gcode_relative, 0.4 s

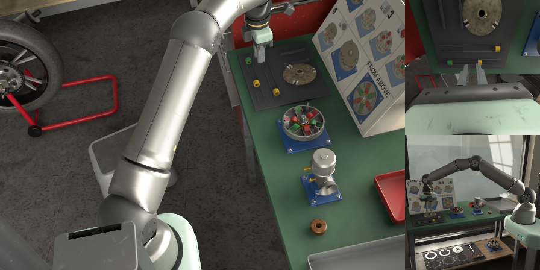R 591 -379 93, 0 1 -100, -99 -11 0, 16. Base. Camera -432 -190 1042, 63 2 -78, -14 -98 -14

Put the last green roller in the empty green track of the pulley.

G91 G1 X66.8 Y10.6 Z-15.3 A0.3 B-0.2 C-4.5 S15.7
